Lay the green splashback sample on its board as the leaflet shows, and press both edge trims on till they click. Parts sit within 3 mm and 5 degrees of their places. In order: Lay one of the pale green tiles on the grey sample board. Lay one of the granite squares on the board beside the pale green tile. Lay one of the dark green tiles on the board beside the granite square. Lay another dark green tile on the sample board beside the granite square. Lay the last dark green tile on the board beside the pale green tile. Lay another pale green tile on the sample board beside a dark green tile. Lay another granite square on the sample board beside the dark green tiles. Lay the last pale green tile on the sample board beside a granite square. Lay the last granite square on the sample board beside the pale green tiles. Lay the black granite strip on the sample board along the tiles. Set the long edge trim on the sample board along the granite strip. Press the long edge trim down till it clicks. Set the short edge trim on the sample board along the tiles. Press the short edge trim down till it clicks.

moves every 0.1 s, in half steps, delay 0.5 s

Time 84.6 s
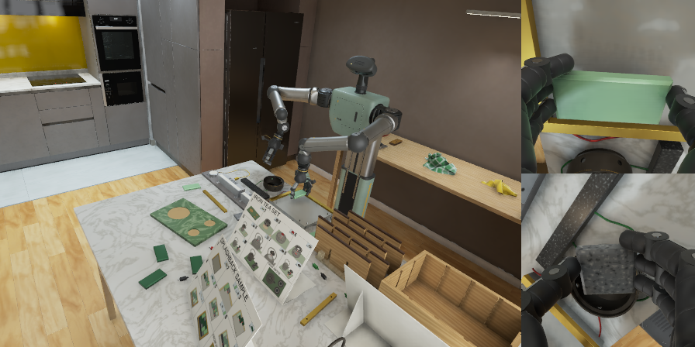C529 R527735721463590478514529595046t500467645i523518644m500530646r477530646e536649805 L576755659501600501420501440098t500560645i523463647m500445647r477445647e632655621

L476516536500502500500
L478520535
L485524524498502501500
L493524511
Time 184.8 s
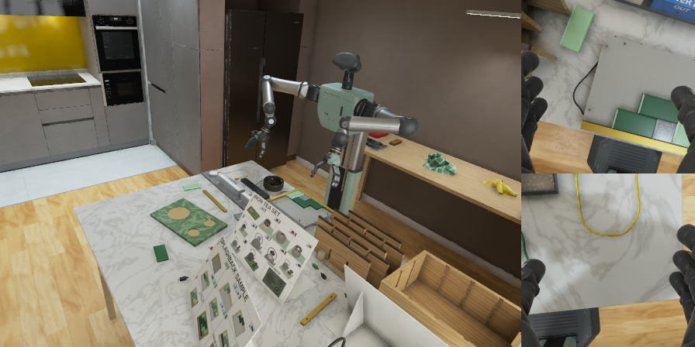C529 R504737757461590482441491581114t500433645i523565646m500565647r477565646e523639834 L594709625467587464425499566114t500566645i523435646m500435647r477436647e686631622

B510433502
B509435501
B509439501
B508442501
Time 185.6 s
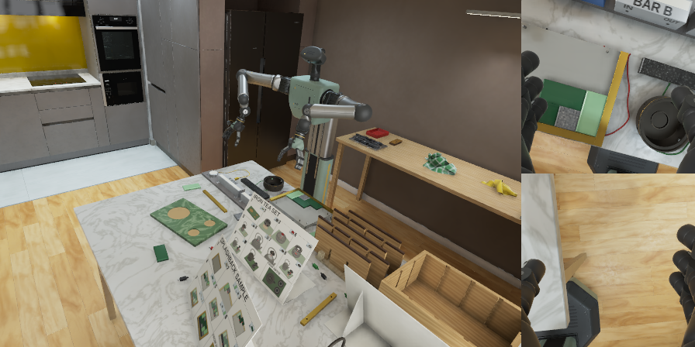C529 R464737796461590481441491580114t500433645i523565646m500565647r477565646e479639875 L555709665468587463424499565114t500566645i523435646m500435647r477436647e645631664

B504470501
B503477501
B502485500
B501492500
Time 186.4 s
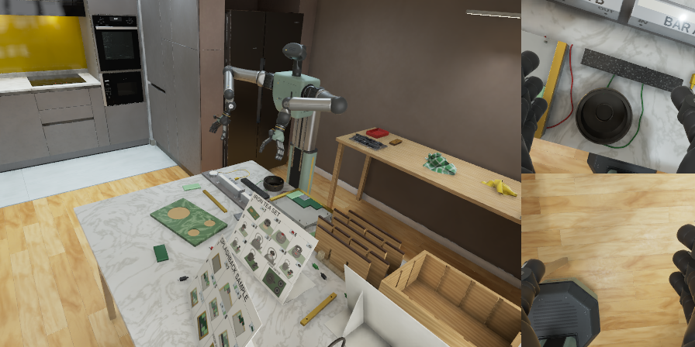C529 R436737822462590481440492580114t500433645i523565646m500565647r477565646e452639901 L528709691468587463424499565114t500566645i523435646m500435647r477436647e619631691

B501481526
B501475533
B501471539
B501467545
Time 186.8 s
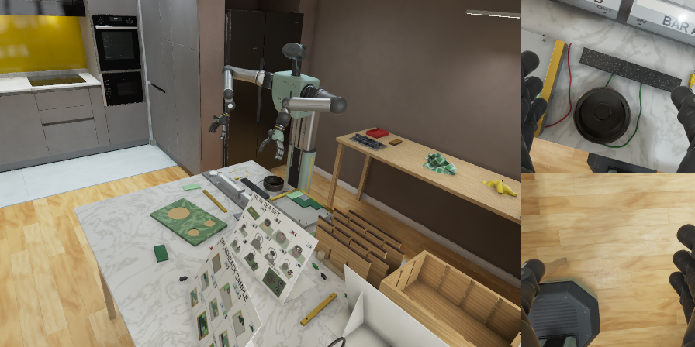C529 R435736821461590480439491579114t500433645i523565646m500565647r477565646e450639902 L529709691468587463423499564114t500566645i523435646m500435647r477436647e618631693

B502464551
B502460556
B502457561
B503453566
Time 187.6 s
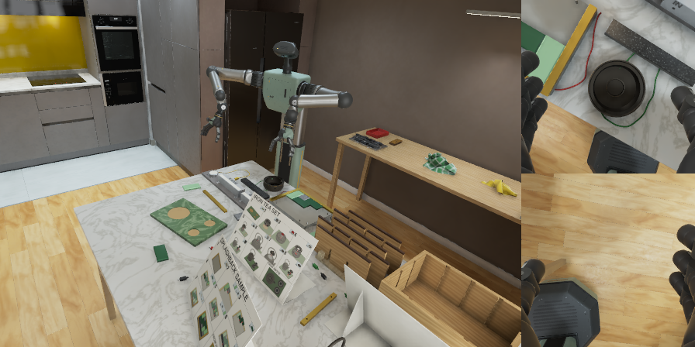C529 R425736804467590472422491562114t500433645i523565646m500565647r477565646e421639887 L547709701478587456410499543114t500566645i523435646m500435647r477436647e632631722

B504442580
B505441582
B505440584
B505439585
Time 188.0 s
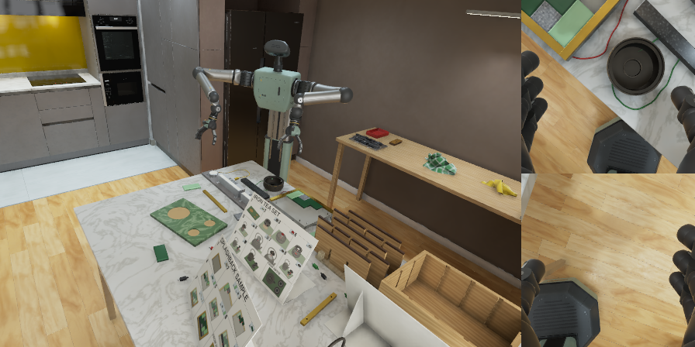C529 R420736787474590465410491543114t500433645i523565646m500565647r477565646e399639868 L561709714488587453403499522114t500566645i523435646m500435647r477436647e640631751

B505440584
B504441582
B504441582
B504442580
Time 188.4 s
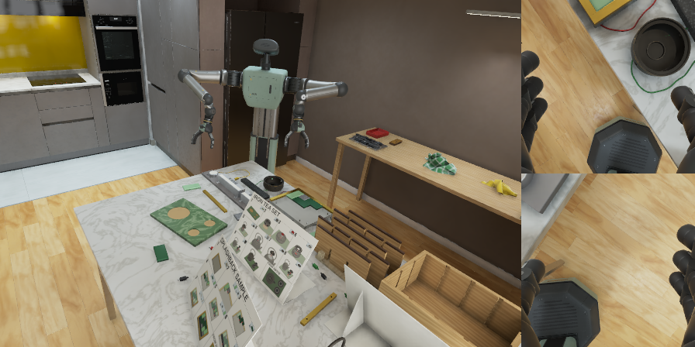C529 R418736767484590460402491520114t500433645i523565646m500565647r477565646e378639840 L573709730500587451400499498114t500566645i523435646m500435647r477436647e640631785

B504444578
B504446575
B504449571
B503451568
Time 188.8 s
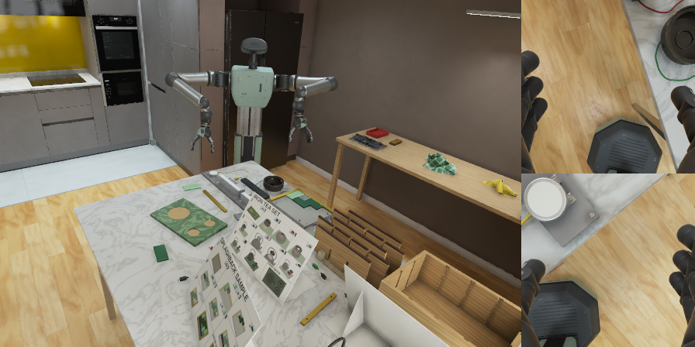C529 R421737749493590457400491498114t500433645i523565646m500565647r477565646e364639807 L580709748511587452403499476114t500566645i523435646m500435647r477436647e632631821

B503454564
B502457559
B502461554
B501465548
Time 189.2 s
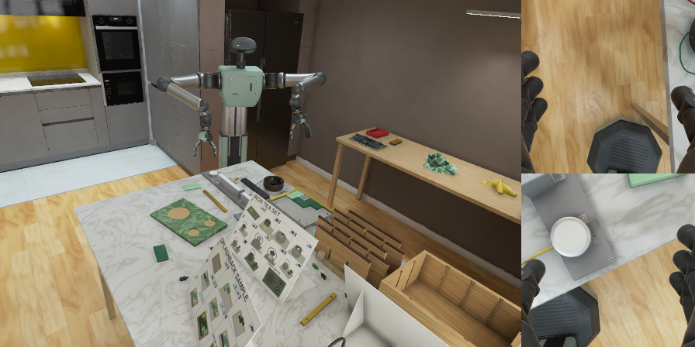C529 R429737729505590457405491471114t500433645i523565646m500565647r477565646e360639774 L583709770523587457413499451114t500566645i523435646m500435647r477436647e617631851

B501469543
B501474536
B501478531
B500484523
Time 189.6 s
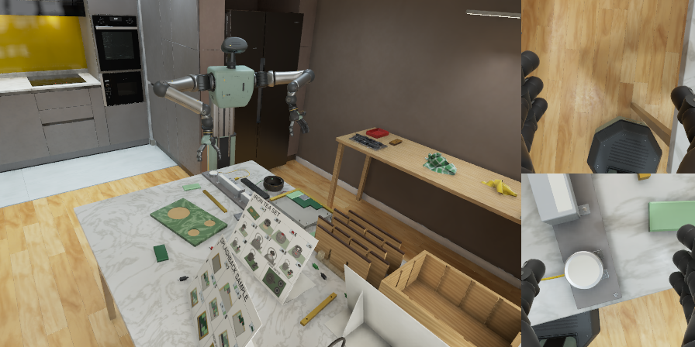C529 R438737716513590459412491454114t500433645i523565646m500565647r477565646e362639746 L582709786531587462424499435114t500566645i523435646m500435647r477436647e599631872

B500488517
B500493510
B500497504
B500495500
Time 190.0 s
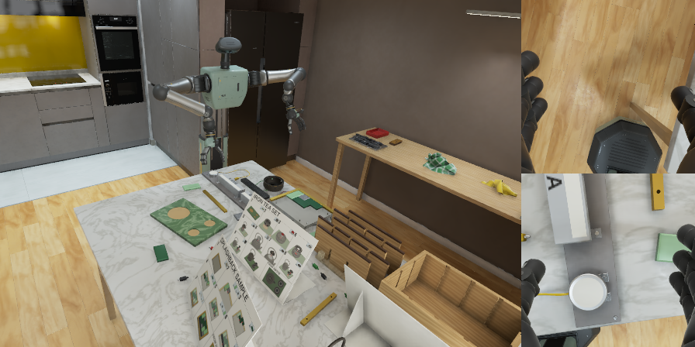C529 R446737709518590461418491443114t500433645i523565646m500565647r477565646e366639728 L579709796536587467433499426114t500566645i523435646m500435647r477436647e584631885

B500488500
B500479500
B500471500
B500463500
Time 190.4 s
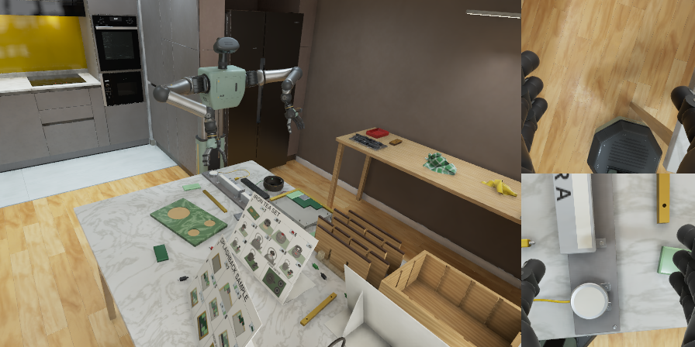C529 R448737706520590462421491440114t500433645i523565646m500565647r477565646e369639721 L578709799537587468436499423114t500566645i523435646m500435647r477436647e578631889

B500456500
B500449500
B500445501
B500440501
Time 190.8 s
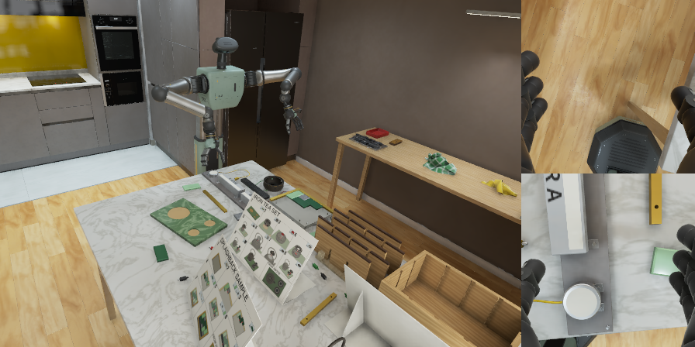C529 R445736703519590461421491439114t500433645i523565646m500565647r477565646e365639718 L575709796537587468436499423114t500566645i523435646m500435647r477436647e574631886

B500437500
B500435500
B500433500
B500432500
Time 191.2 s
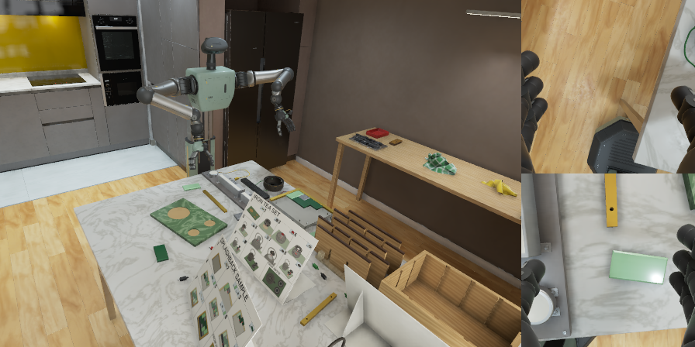C529 R428737690519590462421491440114t500433645i523565646m500565647r477565646e350639706 L558709783537587468436499423114t500566645i523435646m500435647r477436647e559631875

B500433500
B500434501
B500436501
B500440500
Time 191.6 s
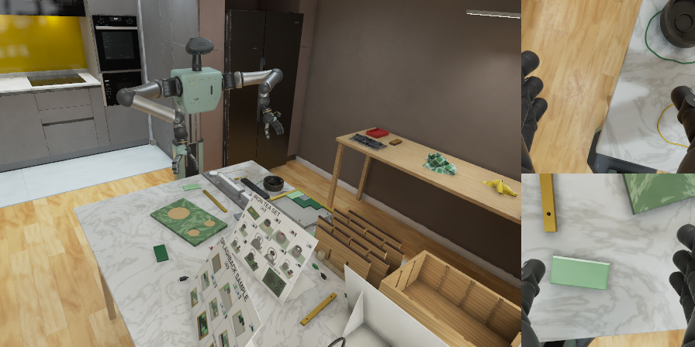C529 R406736673519590462421491439114t500433645i523565646m500565647r477565646e329639689 L536709766537587468436499423114t500566645i523435646m500435647r477436647e538631858

B500446500
B500451500
B500456501
B500463501
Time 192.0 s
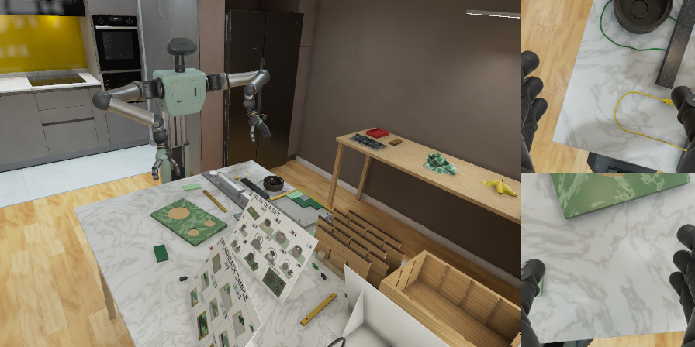C529 R383737654520590462421491439114t500433645i523565646m500565647r477565646e306639671 L513709748537587468436499423114t500566645i523435646m500435647r477436647e514631840

B500470500
B500479500
B500487500
B500494500
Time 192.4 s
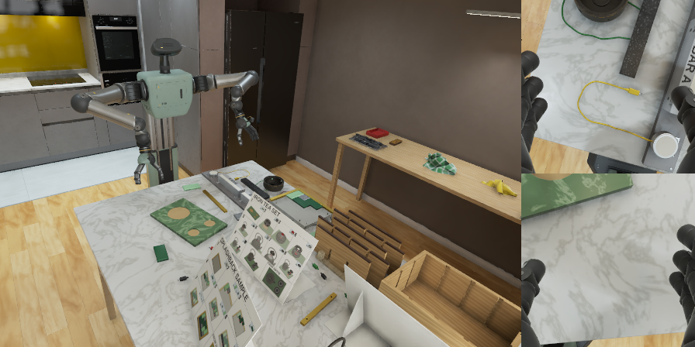C529 R365737639520590462421492439114t500433645i523565646m500565647r477565646e287639655 L494709733537587468436499423114t500566645i523435646m500435647r477436647e495631824

hold
hold
hold
hold
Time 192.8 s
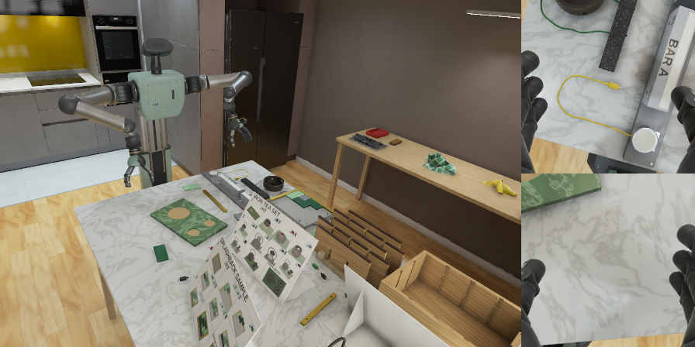C529 R355737632520590462421492439114t500433645i523565646m500565647r477565646e277639647 L485709726537587469436500423114t500566645i523435646m500435647r477436647e484631816

hold
L477506489501504502500t500504500i500496500m500497499r500496499
L458518476499508503500m500496499
L439528464499512504500m500497500r500496500
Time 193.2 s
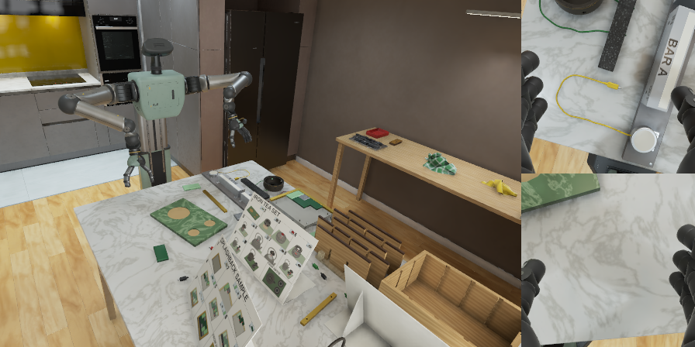C529 R356736632520590462421491439114t500433645i523565646m500565647r477565646e275639646 L485709726537587468436499423114t500566645i523435646m500435647r477436647e483631815

L426534455500514506500r500498500
L420536451500514506500
L420536451498514507500e499502422
L420540451498516507500e496512419
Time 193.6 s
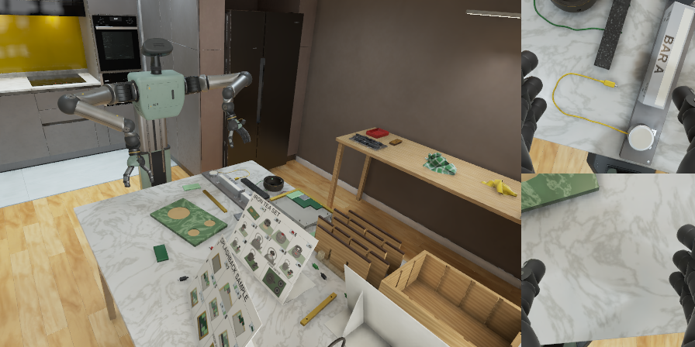C529 R355737632520590462421491439114t500433645i523565646m500565647r477565646e275639646 L483710725536588468435499424115t500567645i523434646m500434647r477435647e483631814

L421542455498516507500e493520422
L424546456497514505500
L428550457497514505500
L428552457497514505500
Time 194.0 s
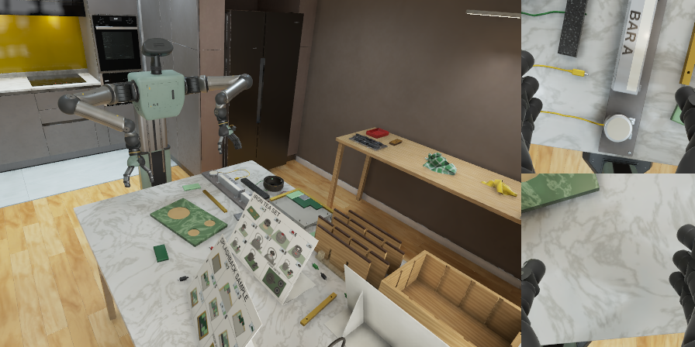C529 R355737632520590462421491439114t500433645i523565646m500565647r477565646e275639646 L466718713528589464428496431121t500570645i523431646m500431647r477431647e485632800

L428554457497514505500
L429554459497514505500
L430556460497514505500
L437552464497514505500
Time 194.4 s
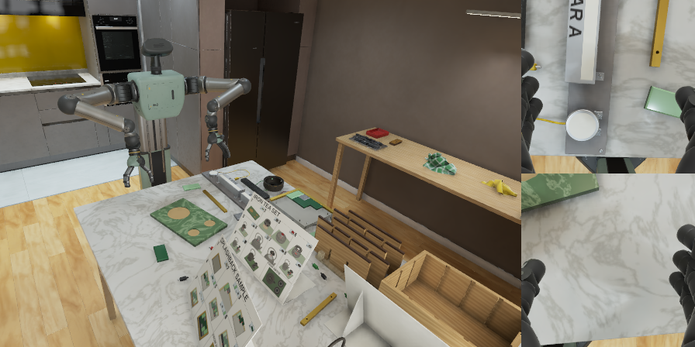C529 R355737632520590462421491439114t500433645i523565646m500565647r477565646e275639646 L451727704521590461421492439121t500571645i523431646m500431647r477431647e483635782

L447544469495512504500e476532462
L458534476497508503500e481526468
L472522486499506503500e487520481
L486512496
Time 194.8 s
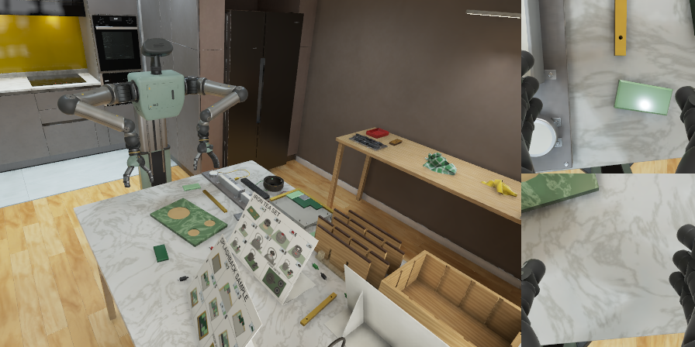C529 R355737632520590462421491439114t500433645i523565646m500565647r477565646e275639646 L433741693513590458415488449121t500571645i523431646m500431647r477431647e479644767

hold
hold
hold
L501498502
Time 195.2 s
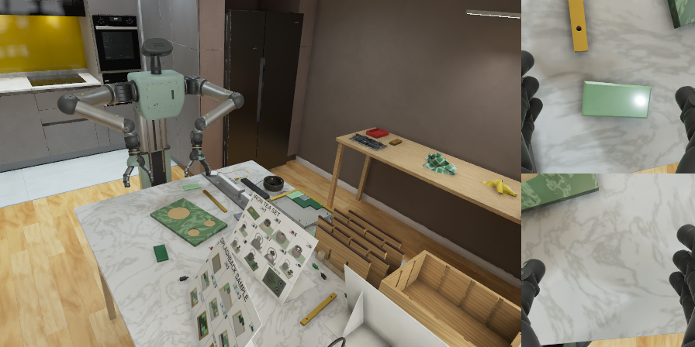C529 R355737632520590462421491439114t500433645i523565646m500565647r477565646e275639646 L422750686507590456412485455121t500571645i523431646m500431647r477431647e473652757

hold
L503498501
hold
L501498504
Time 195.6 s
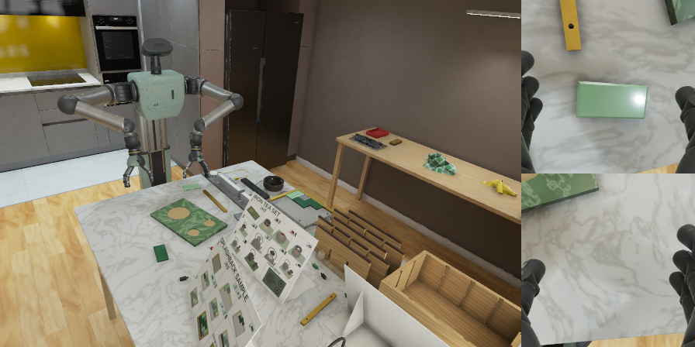C529 R355737632520590462421491439114t500433645i523565646m500565647r477565646e275639646 L421751685507590456411485456121t500571645i523431646m500431647r477431647e473654756

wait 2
L495506504507500502500
L491514505515500501500
L487520506522502501500
L485522505524502502500
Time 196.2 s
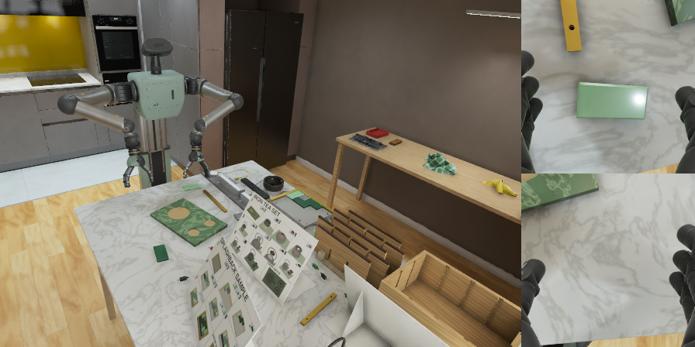C529 R355737632520590462421491439114t500433645i523565646m500565647r477565646e275639646 L421751685506590456411485456121t500571645i523431646m500431647r477431647e473654756

L483524506524502502500
L484522508524504502500
L485522507524504502500
L487524504524502502500
L487526504524502502500
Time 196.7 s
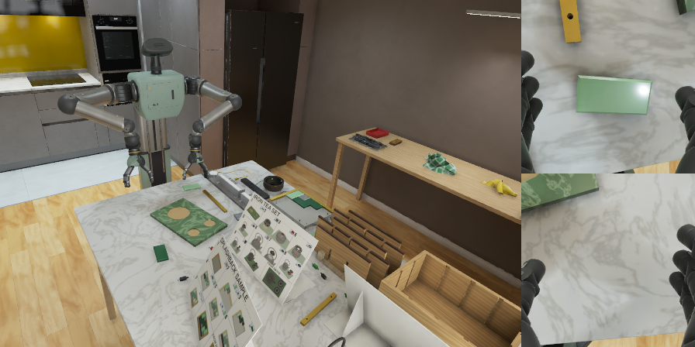C529 R355737632520590462421491439114t500433645i523565646m500565647r477565646e275639646 L419754686505594465411489455121t500571645i523431646m500431647r477431647e470654752

L487526506522502501500
L489530506515502501500
L495532504509500501500
L499530504
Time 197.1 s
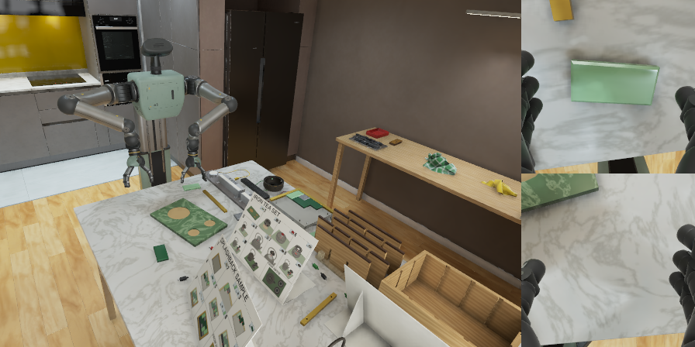C529 R355737632520590462421491439114t500433645i523565646m500565647r477565646e275639646 L416760687503598483410495456121t500571645i523431646m500431647r477431647e463656744

L500524506
L501512504
hold
hold
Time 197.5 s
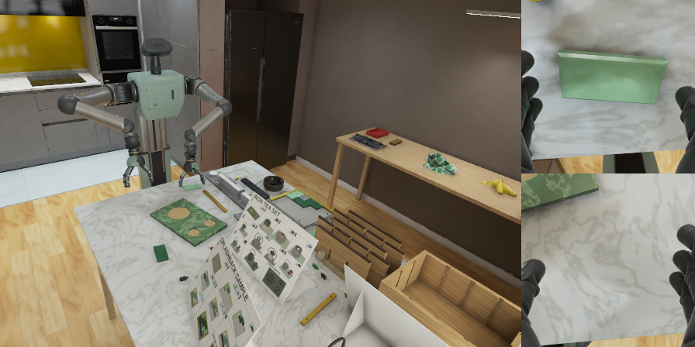C529 R355737632520590462421491439114t500433645i523565646m500565647r477565646e275639646 L413766688502600499410501457121t500571645i523431646m500431647r477431647e456659737

Lt500496501i500502500m500502500r500502500
Lt500493501i500506500m500505500r500505500
Lt500490501i500509500m500508500r500508500
Lt500487501i500510500m500510500r500510500
